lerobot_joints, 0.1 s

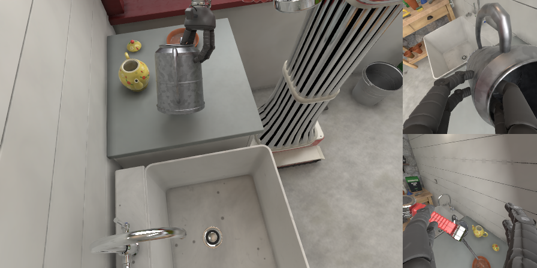R joints 46 58 -9 141 -106 64 -68, 446 -173 1561, 73 64 -24, 67 -74 7, 126, tips 18 -74 147, 18 74 147, -18 74 147, -18 -74 147. L joints 78 2 -108 66 -121 104 34, 563 118 1130, 20 68 -71, 85 -48 -22, 0, tips 18 15 144, 18 2 144, -18 -1 144, -18 11 143. Torso joints 732. Camera 626 667 1713, -4 -44 -90, -98 17 -4
{"right_j1.pos": 46.2, "right_j2.pos": 58.2, "right_j3.pos": -9.1, "right_j4.pos": 140.5, "right_j5.pos": -106.4, "right_j6.pos": 64.0, "right_j7.pos": -67.8, "right_grip.pos": 100, "right_thumb_x.pos": 18.4, "right_thumb_y.pos": -73.8, "right_thumb_z.pos": 146.7, "right_index_x.pos": 18.4, "right_index_y.pos": 73.6, "right_index_z.pos": 146.7, "right_middle_x.pos": -18.4, "right_middle_y.pos": 73.6, "right_middle_z.pos": 146.7, "right_ring_x.pos": -18.4, "right_ring_y.pos": -73.6, "right_ring_z.pos": 146.7, "left_j1.pos": 78.3, "left_j2.pos": 1.7, "left_j3.pos": -108.1, "left_j4.pos": 65.8, "left_j5.pos": -121.3, "left_j6.pos": 104.1, "left_j7.pos": 33.8, "left_grip.pos": 0, "left_thumb_x.pos": 18.3, "left_thumb_y.pos": 15.0, "left_thumb_z.pos": 144.4, "left_index_x.pos": 18.4, "left_index_y.pos": 1.6, "left_index_z.pos": 143.7, "left_middle_x.pos": -18.4, "left_middle_y.pos": -1.3, "left_middle_z.pos": 143.8, "left_ring_x.pos": -18.4, "left_ring_y.pos": 10.9, "left_ring_z.pos": 142.9, "t1.pos": 732.3}

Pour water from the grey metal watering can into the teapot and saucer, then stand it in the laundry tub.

{"right_j1.pos": 46.1, "right_j2.pos": 58.3, "right_j3.pos": -8.9, "right_j4.pos": 140.7, "right_j5.pos": -106.3, "right_j6.pos": 63.9, "right_j7.pos": -67.7, "right_grip.pos": 100, "right_thumb_x.pos": 18.4, "right_thumb_y.pos": -73.8, "right_thumb_z.pos": 146.7, "right_index_x.pos": 18.4, "right_index_y.pos": 73.6, "right_index_z.pos": 146.7, "right_middle_x.pos": -18.4, "right_middle_y.pos": 73.6, "right_middle_z.pos": 146.7, "right_ring_x.pos": -18.4, "right_ring_y.pos": -73.6, "right_ring_z.pos": 146.7, "left_j1.pos": 78.6, "left_j2.pos": 2.0, "left_j3.pos": -108.2, "left_j4.pos": 67.0, "left_j5.pos": -122.0, "left_j6.pos": 104.4, "left_j7.pos": 35.3, "left_grip.pos": 0, "left_thumb_x.pos": 19.3, "left_thumb_y.pos": -13.9, "left_thumb_z.pos": 125.5, "left_index_x.pos": 15.4, "left_index_y.pos": 29.6, "left_index_z.pos": 123.7, "left_middle_x.pos": -21.4, "left_middle_y.pos": 34.7, "left_middle_z.pos": 115.8, "left_ring_x.pos": -21.4, "left_ring_y.pos": -19.3, "left_ring_z.pos": 125.6, "t1.pos": 732.5}
